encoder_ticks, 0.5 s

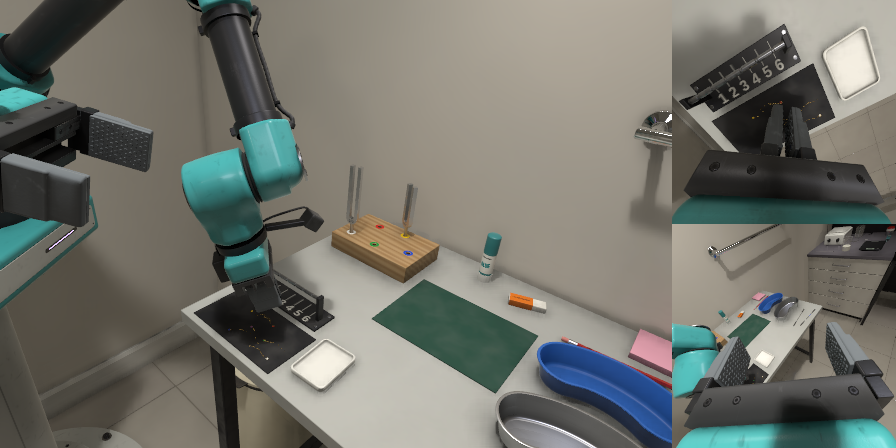R joints -17 10 145 23 -53 149, 495 -224 339, 97 4 -23, 5 -100 0, 94. L joints -20 53 101 117 -33 -92, 568 -11 62, 29 9 -95, 26 -96 -1, 8. Camera 700 -537 480, -6 88 -47, 99 10 6
1856,2156,3703,2314,1442,3748,94,1818,2655,3202,3383,1672,1006,8

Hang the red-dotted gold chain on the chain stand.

1856,2156,3703,2315,1442,3748,94,1878,2661,3216,3407,1830,535,9
